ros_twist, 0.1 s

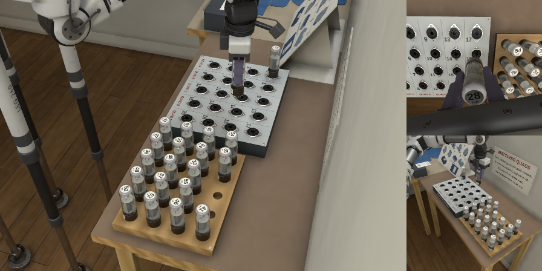R 703 -13 215, 1 0 -100, 21 -98 0, 29. Base. Camera 879 -885 861, -21 69 -69, 96 28 -1

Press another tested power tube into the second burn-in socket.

twist: {linear: {x: -0.007, y: 0.236, z: -0.030}, angular: {x: 0.06, y: 0.04, z: -0.21}}
gripper: {position: 0.021}
cmd_vel: {linear: {x: 0.000, y: 0.000}, angular: {z: 0.00}}
